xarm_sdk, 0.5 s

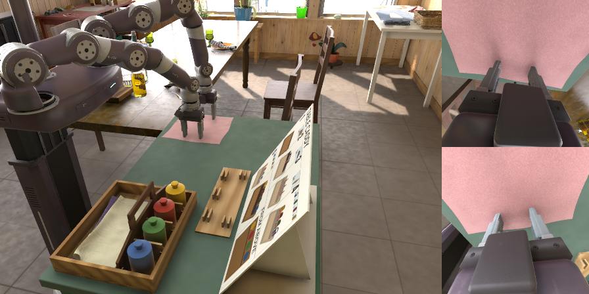R 362 257 863, 0 0 -100, 100 -6 0, 58. L 371 439 863, 0 0 -100, -100 3 0, 61. Base. Camera 760 -899 1538, -20 83 -52, 97 22 -2
right.set_servo_cartesian([362.4, 256.7, 863.3, 179.8, 0.0, 86.8])
right.set_gripper_position(528)
left.set_servo_cartesian([370.7, 438.8, 863.2, -179.8, 0.1, -92.0])
left.set_gripper_position(552)
base.move(0.0, 0.0, 0.0)

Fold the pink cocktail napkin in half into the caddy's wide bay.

right.set_servo_cartesian([362.2, 256.4, 858.4, 179.8, 0.1, 86.8])
right.set_gripper_position(527)
left.set_servo_cartesian([370.5, 438.6, 860.1, -179.9, 0.1, -92.3])
left.set_gripper_position(546)
